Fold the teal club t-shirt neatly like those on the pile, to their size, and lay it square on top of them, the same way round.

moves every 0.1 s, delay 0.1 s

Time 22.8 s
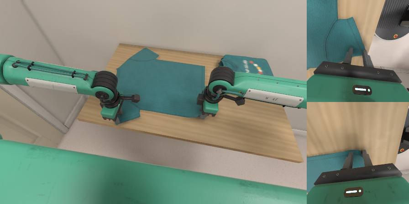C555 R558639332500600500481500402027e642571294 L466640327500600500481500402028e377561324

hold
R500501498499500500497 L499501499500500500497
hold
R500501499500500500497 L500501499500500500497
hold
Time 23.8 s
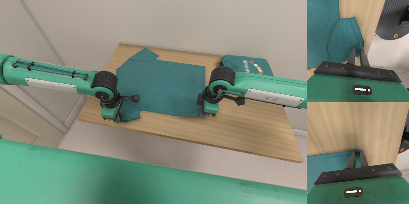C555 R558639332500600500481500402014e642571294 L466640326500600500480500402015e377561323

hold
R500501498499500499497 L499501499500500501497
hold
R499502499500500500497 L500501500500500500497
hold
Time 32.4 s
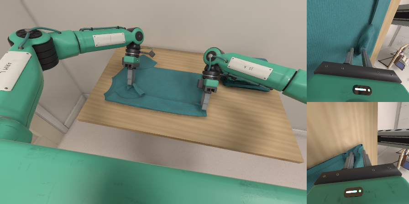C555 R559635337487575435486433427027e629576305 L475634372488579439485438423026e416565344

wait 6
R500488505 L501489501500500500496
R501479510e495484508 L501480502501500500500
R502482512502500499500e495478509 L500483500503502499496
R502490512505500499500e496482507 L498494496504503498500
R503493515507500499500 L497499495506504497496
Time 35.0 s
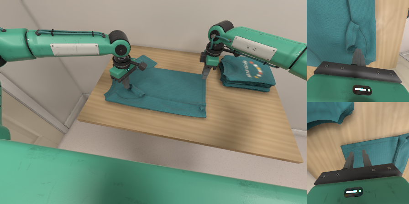C555 R568630383499600496481496402027e624562311 L472629362498600496443496418000e387555332

R501503506 L500499497503502499500
R500501501502500500500
R500499499
hold
L500500499
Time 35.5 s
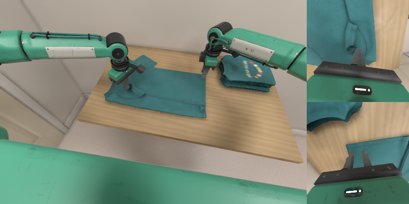C555 R568631386500600500481500402027e624563311 L472629361500600500441500419000e386555331

L502506498
L504512497
L505515497
L505514497
L506513499
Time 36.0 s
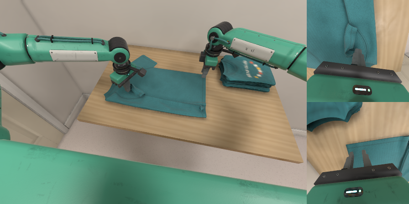C555 R568631386500600500481500402027e624563311 L474635361500600500441500419000e388558332

L506510502
L508505506
L509501509
L510500510
L509499510
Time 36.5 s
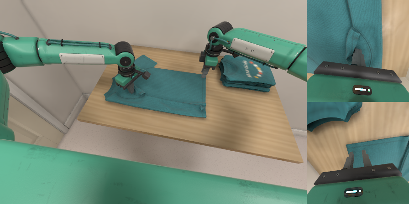C555 R568631386500600500481500402027e624563311 L478639364500600500441500419000e393560335

L509499510
L509499510
L510499510
L510499511
L509499511
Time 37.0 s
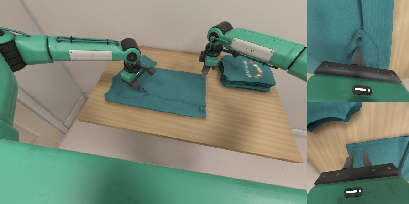C555 R568631386500600500481500402027e624563311 L483639370500600500441500419000e399561338

L509499510
L509499510
L509499510
L510499510
L509498510
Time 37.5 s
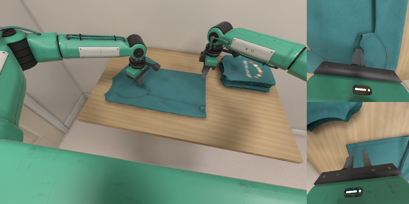C555 R568631386500600500481500402027e624563311 L488639376500600500441500419000e405562341

L508492510e512497505
L506486509e509493504
L505483510e509492504
L504484508
L503489506
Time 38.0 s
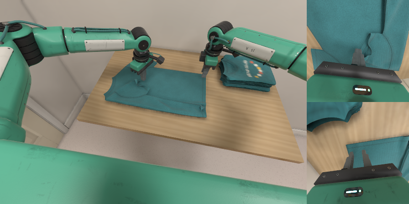C555 R568630386500600500481500402027e624562311 L491633382499600500441500419000e409558343

hold
hold
hold
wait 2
L499499505500498499526
L498499512500497499500
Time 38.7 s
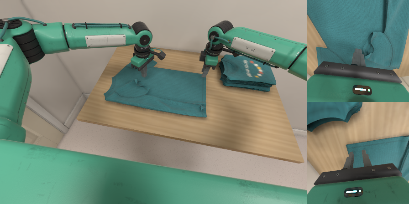C555 R568630386500600500481500402027e624562311 L492631383500600500441500419000e410558343

L497500518500495500500
L497500521500494500500
L497499526500493500500
L496499530500492500500
L497499532500491500500e519501505
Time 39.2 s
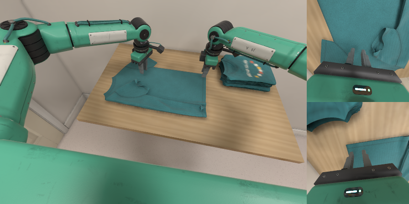C555 R568630386500600500481500402027e624562311 L490631395500600500450500413026e415559344

L496499534500490500500e524501507
L496499535500490500500
L496499534500490500500
L496499533501491500500
L496500530501492500500
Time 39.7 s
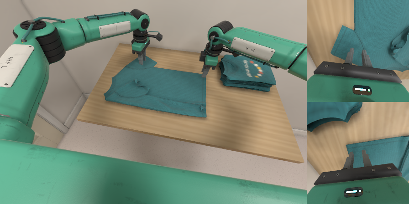C555 R568630386500600500481500402027e624562311 L488631415500600499467499406026e427561347

L497500527501492500500
L497500524500493500500
L497500519500494500500
L498500513501496500500
L499499506501498501500
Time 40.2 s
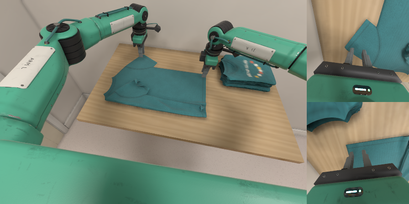C555 R568630386500600500481500402027e624562311 L486631428500600499480499402026e440563348

hold
hold
hold
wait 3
L499498499
hold
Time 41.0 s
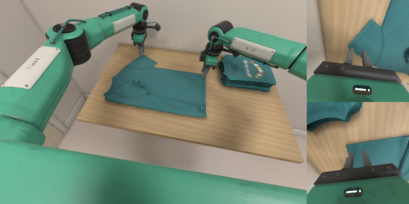C555 R568630386500600500481500402027e624562311 L486631429500600500480500402026e441563348

hold
hold
R503506505500500500495 L500506501500500500496
R505514511 L500513504
R506517513 L501517505
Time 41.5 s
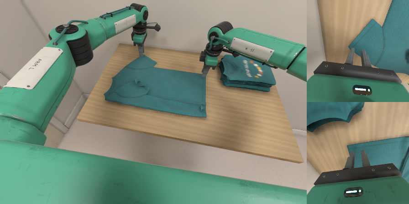C555 R569633388500600500481500402022e622564312 L487634431500600500480500402022e445565348

R506516512 L501515504
R504510507 L500510501
R501505501 L499505498
R499503499 L499503497
R499503499 L499504497
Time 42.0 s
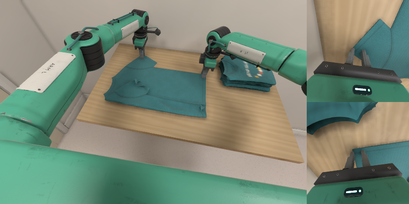C555 R571639392500600500481500402022e620567313 L487639433500600500480500402022e452569347

hold
R500501499
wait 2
R500501500500500500497 L499503497500500499497
L499502497
R499500499500500500497 L499502497499500500497
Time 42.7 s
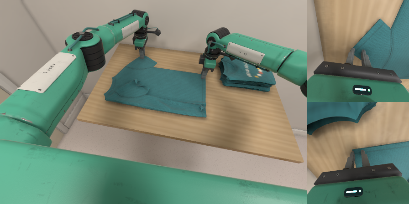C555 R571640392500600500481500402019e620567314 L487639433500600501480501402019e451569348

hold
R500501500500501500497 L499502497500500500497
hold
R500500499500500500497 L498502497500500500497
hold
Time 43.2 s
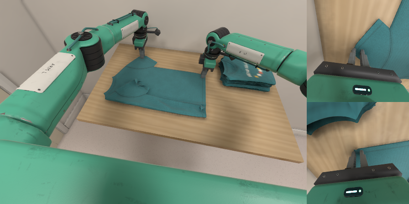C555 R571640392500600500480500402011e620567314 L487639433500600500480500402012e451569348

R500501500500500500497 L499502497500499501497
hold
R500501499500500500497 L499502497500500500497
hold
hold
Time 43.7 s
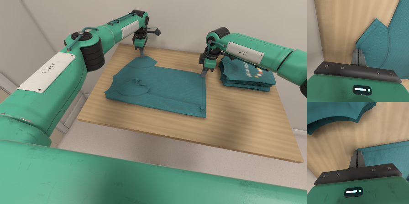C555 R571640392500600500481500402003e620567314 L487639433500600501481501402000e451569348

hold
hold
R500501499500500499508
R500500499500500499505 L499501497
R500498499501500500500 L499498497
R500495498502500500500 L499494497501500500500
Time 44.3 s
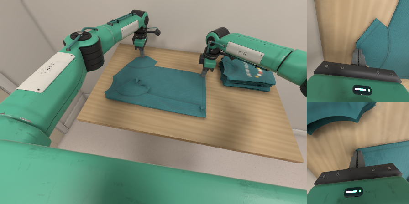C555 R571639392500600500481500402003e620567313 L487639433500600500481500402000e451568347

R500491498503500500500 L499489497503500500500e488492502
R499489497503500499500 L498485496503500499500
R499490497502500499500 L498486496503500499500
R499492498502500500500 L499489497
R500495499 L500494498501500500500
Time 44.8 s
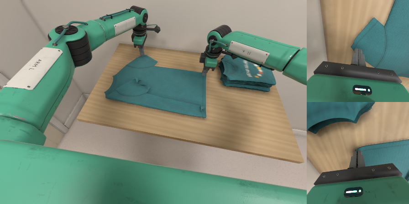C555 R571635391501600505481505402003e623565312 L487633432501600505481505402000e441564348

hold
hold
L499499498
hold
hold
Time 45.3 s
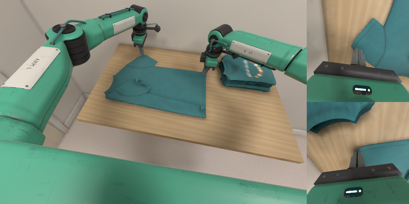C555 R571635391500600505481505402003e623565311 L487633432501600505481505402000e441564348

R499499499
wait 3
L500500497499500500533
L500501495497500500500
L500502494496500500500
L499502495497500501500
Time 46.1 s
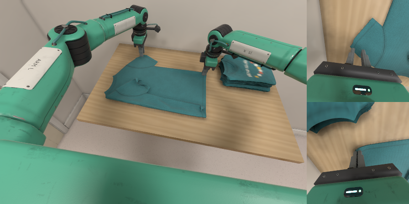C555 R571635391501600505481505402003e623565312 L487634431501600501481501402033e443564348

L499508496
L499513496
L499512496
L499507497
L499503498
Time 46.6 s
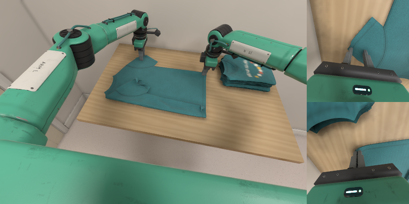C555 R571635391500600505481505402003e623565311 L487639430500600500481500402033e444567348

hold
hold
hold
L499501497500500500497
L499501496
L499501495500500500497
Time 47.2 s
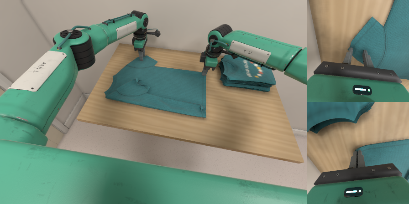C555 R571635391500600505481505402003e623565312 L487639430500600501481501402030e443567348

L499500495
L498500495499500500497
hold
L499501496500500500497
L499500495
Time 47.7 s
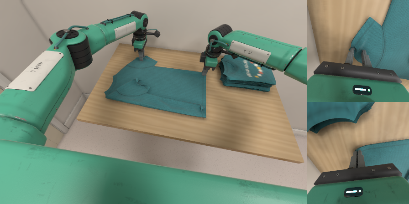C555 R571635391500600505481505402003e623565312 L486639429500600500481500402021e441567348

L499500495500500500497
L498500495
L499500496500500500497
hold
L499500498500500500497
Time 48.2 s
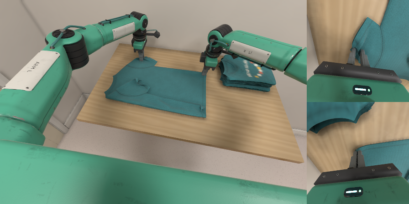C555 R571635391500600505481505402003e623565312 L486639427500600501481501402016e439567348

hold
L499500499500500500497
hold
L500500498500500500497
hold
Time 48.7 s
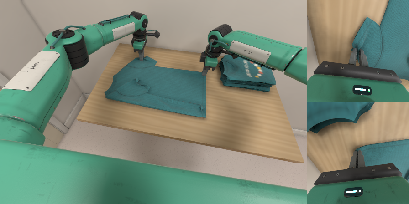C555 R571635391500600505481505402003e623565312 L486639427500600500481500402005e438567348

L499500498500500500497
hold
hold
R500497500501502499500 L500495499501502500500
R500495501502503499500 L499489498502503500500
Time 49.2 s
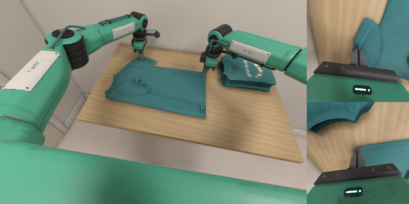C555 R571635391501600506479506402003e623564312 L486639427500600501480501402004e438567348

R499494500503502499500 L499485498503502500505e495490501
R499494498503501499500 L499485497503501499500
R500494497504500499500 L499483496504500499505
R500494497504500499500 L498483495505500499500
R499493496504500499500 L498481494505500499500
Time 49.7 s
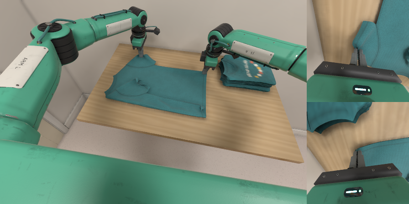C555 R571632391503599512478512403003e625563310 L486631426501600508478508403004e430561347

R498493495505500499500 L498480492505500498500
R498493494506500499500 L498480489505500498500
R498493493506500499500 L497479487506500499500
R499492492506500499500 L496480485506500499500e477487495
R498493490506500499500 L495480482507500499500e477486494
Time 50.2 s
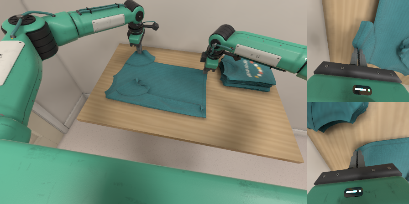C555 R570629388505597522478523405003e630561307 L485621420504598518478518404004e416555345

R498494488506500498500 L494481479507500498500
R498495487506500498500 L494483477507500498500
R497494487507500499500 L494485475507500498500
R497496486507500499500e507495494 L494487473507500499500
R496497485507500498500e507496494 L494490472507500499500
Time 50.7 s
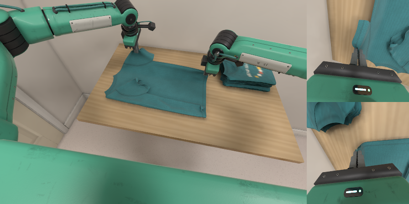C555 R569626381507594534479534409003e635559303 L482613408507595531479532408004e401549339

R496497484507500498500 L493493471508500498500e477496488
R496499484507500498500 L493496471508500498500e476498487
R497501485507500498500 L493499471507500498500e480499488
R497503485507500499500 L493504471507500499500
R497502486507500499500 L494506473507500499500
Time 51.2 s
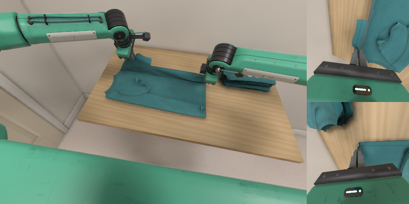C555 R567626373510588546480547414003e639559299 L478611392510589544480546413004e388547332

R497502487507500498500 L494507475507500498500
R498505487507500498500 L494511476507499498500
R498506488507500498500 L495513479507500499500
R498506490506500498500 L496513482507500499500
R498505492506500499500 L496514484507500499500
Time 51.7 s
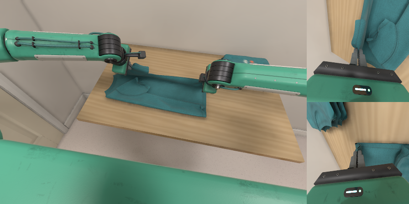C555 R565629367513581557482558421002e640562297 L476617380513582556482557420004e381553327

R498506492506500499500 L497515486507500498500
R499506493505500499500 L498515489506500498500
R499505495505500499500 L498515491505500499500
R499505496505500499500 L498514493505500499500
R499505496505500499500 L499513495505500499500
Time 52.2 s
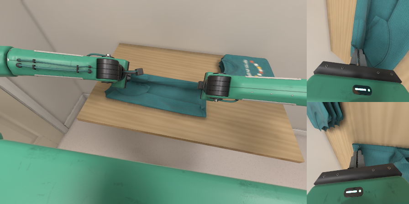C555 R565632364514575564483566427002e641567296 L474626375515575564483566426004e378560324

R500504497504500499500 L499511496504500499500
R500504498503500499500 L499510497504500499500
R500504499503500499500 L500509498504500500500e501505501
R500503499 L500507498503500500500
L500503499
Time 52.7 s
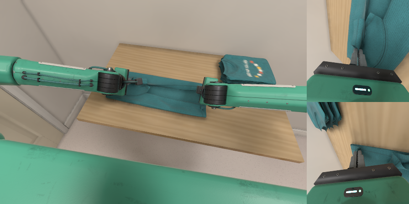C555 R565635364516571569485570431002e640570296 L474632373516571569484571431004e378565324

R500499499501500500500 L500501499
hold
R500499499
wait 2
L500499500
hold
L501499500
hold
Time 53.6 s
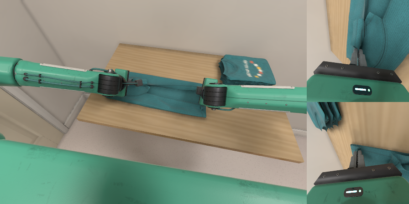C555 R565635364516571569485571431002e640570296 L474632374516571569484571431004e378565324

hold
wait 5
R500499498499500500522 L500499498500499500520
R500498498 L500498497499499500500
R500497498 L500497497499500500500
R500497497499500501500 L499497498499501500500
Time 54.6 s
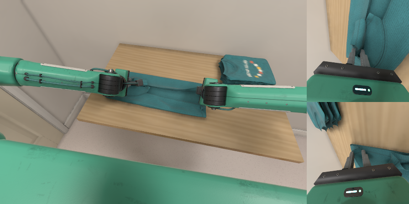C555 R565635364515571568485570430024e640569296 L474632373515571568484570430024e378565324

R499497496495500501500 L499496496496500501500
R499497495492500502500 L499495494492500502500
R499497494491500502500 L499494494491500502500
R499497494491500502500 L499494495491500502500
R500495497489500502500 L500495497489498502500
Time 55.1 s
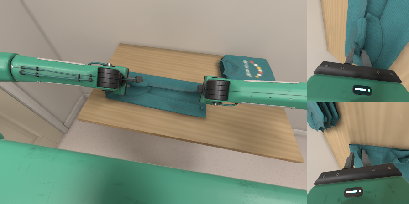C555 R564633361513579560483561423024e641566296 L473630371514579560483561423024e378560325

R501495501487500503500 L501496500487497502500
R501495502487500503500 L501497501486496502500
R500494502487500503500 L501496502486496502500e510489509
R500494501486500503500 L501496501486496501500e511490509
R500494501486500503500 L500495501486495501500e510492509
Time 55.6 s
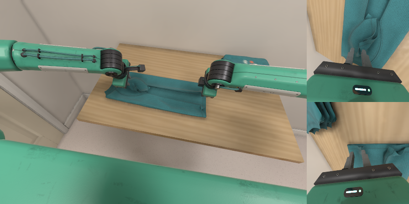C555 R564631362509591539480540411024e640562298 L474628372507591540486541410024e383555328

R501494501486500503500 L500496500486495502500
R501494501487500503500 L501496500486496502500
R501494501487500503500 L501495501486496502500
R500493501487500503500 L501494501486496502500
R500494501486500503500 L501495501486496501500
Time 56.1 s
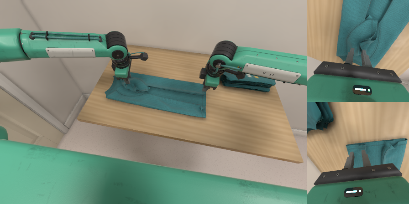C555 R565629363504599515478515404024e637560301 L474627373502599515494515401024e388553332

R500494501487500503500 L501496500487496501500
R500495500492500502500 L500497500492497501500
hold
hold
hold
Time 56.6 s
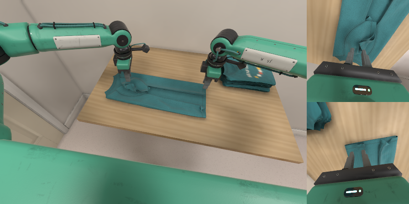C555 R565627364500600500478500402024e635559303 L474626373500600500499500400024e391554334

L500504504500503500496
L501510510500506500500
L501512512500507500500
L501511510501506500496
L501511506501504500500e507504504
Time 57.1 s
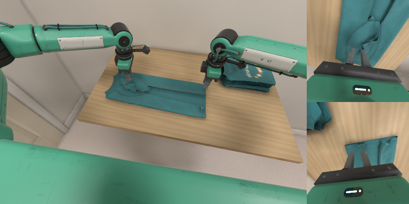C555 R565627364500600500478500402024e635559303 L474630378500600500490500400016e394556336

Re499499501 L501511502500502500496e505504503
L500510500e504505502
L500510499500500500497e502505501
L499506495
L499502489501500500497
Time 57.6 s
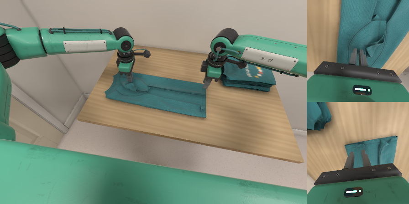C555 R565626364500600500478500402024e635558303 L475635379500600500488500401008e395557336

L499500486
L498500485
L499500486
L499501486
L498501486
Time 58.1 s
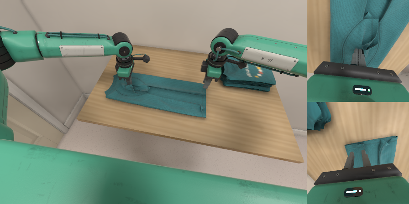C555 R565626364500600500478500402024e635558303 L474636372500600501488501401000e392558334

L498500486
L499500486
L499500485
L499500485
L499500486e498497499
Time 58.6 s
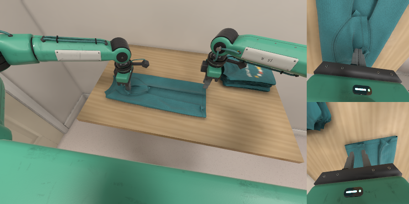C555 R565626364500600500478500402024e635558303 L473637365500600500488500401000e389558332

L499500486
L499499486
L499499485
L499499486
L500494487
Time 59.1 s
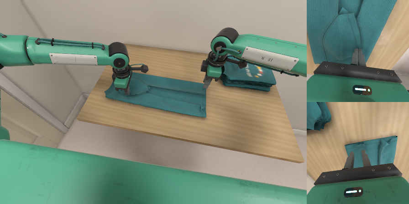C555 R565626364500600500478500402024e635558303 L473636357500600500488500401000e386557331

L501489489
L501485490
L503483490500498500500
L512473489500492500500
L520465488500487500500
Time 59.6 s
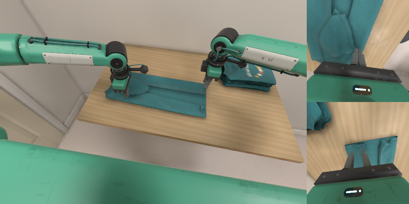C555 R565626364500600500478500402024e635558303 L474630352500600500491500400000e386554331

L516474491500490500500
L506491496
hold
hold
hold
